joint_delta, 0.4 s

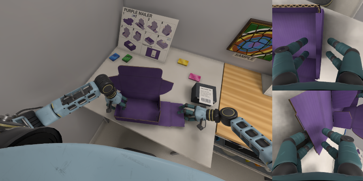R joints 15 50 -47 79 118 -50 -93, 426 -184 850, 15 80 -58, 20 55 81, 18, tips 19 -17 131, 19 17 131, -19 17 131, -19 -17 131. L joints 9 41 -37 111 44 -83 -44, 374 180 870, 2 -17 -98, -10 98 -17, 43, tips 19 29 131, 19 -29 131, -19 -30 131, -19 29 131. Torso joints 830. Base. Head 13 59. Camera 119 15 1514, 50 12 -86, 23 -97 0

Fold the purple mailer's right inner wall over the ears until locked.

R500500500499500500499499t500500500i500500500m500500500r500500500 L505513527548522453515501t500500500m500499500r500500500 B500500500
